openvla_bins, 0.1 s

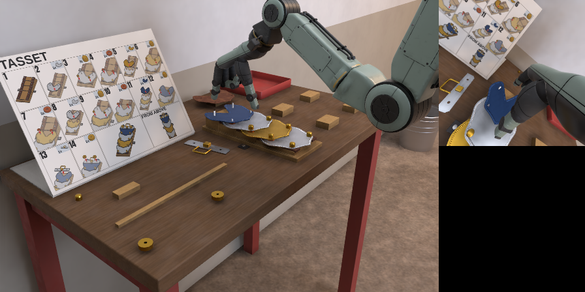R 37 -128 1152, 1 90 43, -79 -26 56, 80, tips 19 -13 147, 20 120 150, 8 53 90, -13 48 80. Base. Camera 1277, -1 -90 -43

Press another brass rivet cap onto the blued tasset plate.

125 129 126 128 126 127 157 128 131 128 128 125 128 128 128 128 128 128 128 128 128 128
